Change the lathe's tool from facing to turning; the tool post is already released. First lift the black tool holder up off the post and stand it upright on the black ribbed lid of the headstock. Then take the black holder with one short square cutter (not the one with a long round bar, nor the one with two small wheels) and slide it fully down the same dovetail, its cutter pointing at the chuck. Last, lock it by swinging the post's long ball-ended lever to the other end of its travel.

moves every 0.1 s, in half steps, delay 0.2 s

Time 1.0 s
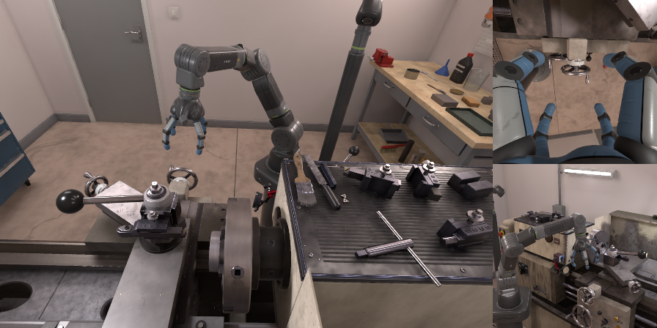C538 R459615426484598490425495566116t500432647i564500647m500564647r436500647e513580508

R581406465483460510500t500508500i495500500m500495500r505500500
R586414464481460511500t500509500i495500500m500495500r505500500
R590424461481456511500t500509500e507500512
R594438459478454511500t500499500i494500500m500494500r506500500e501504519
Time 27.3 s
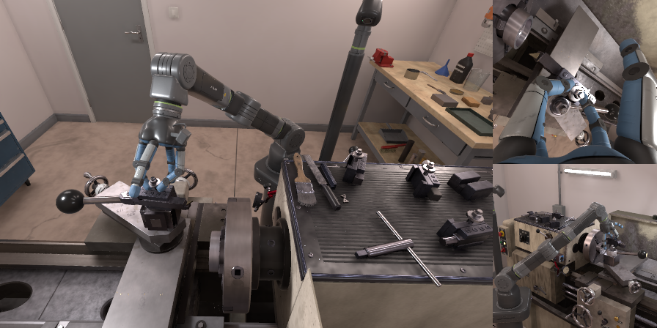C538 R457597355486581443401495516010t500488644i590500645m496514646r402500640e503600455

R580434531m508468477r505500503
R581436530
R585438527
R591440525500498500500
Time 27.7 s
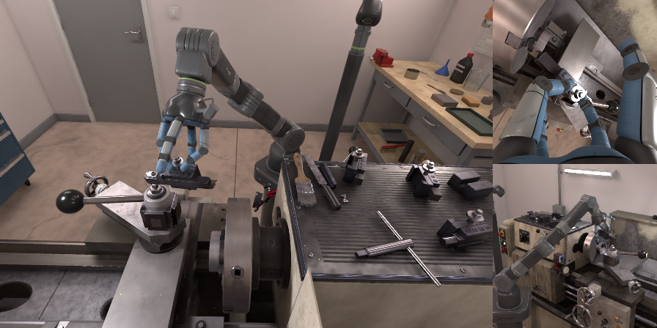C538 R471586360486581443402495517009t500488644i590500645m495514646r407500644e505594462

R594442523t499520487m508468477
R600444521
R601446520500498500500
R603450519500496500500
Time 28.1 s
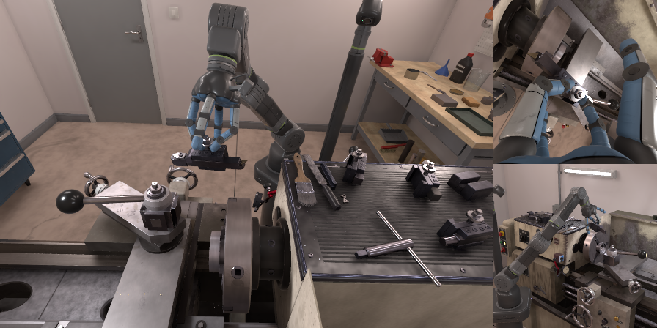C538 R487576364486581442401495516009t500489644i590500645m496514646r410500645e510588465

R605452515t499520487m509468477
R607460511
R609464507t499520487
R610470504500498500500t499520487
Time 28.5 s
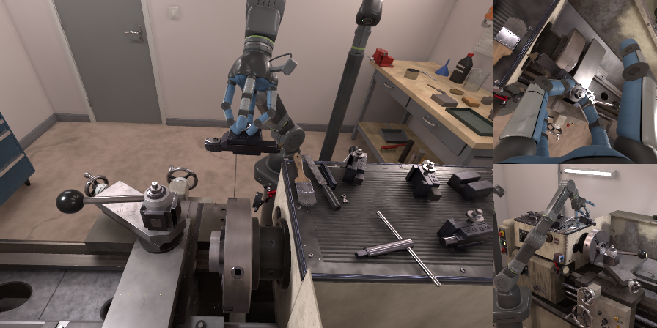C538 R506567367487581442401495514009t500489644i590500645m497514646r410500645e517583466

R610476498t498519487
R611482496t499519487
R610486491t498519487
R612488490t498519487
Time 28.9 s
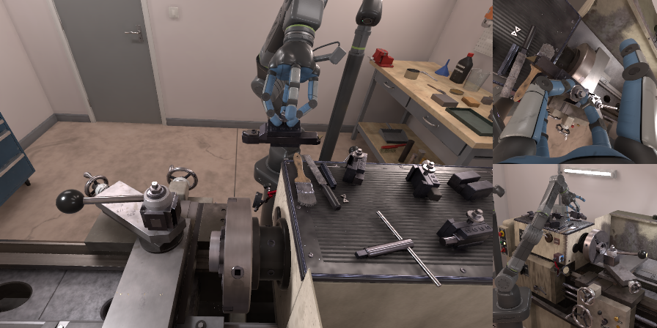C538 R526562367488581442401495513009t500489644i590500645m498514646r410500645e526580464

R613490489t498519487
R613490489t498519487
R612492487498500501500t498519487
R605496488t499519487m508468477
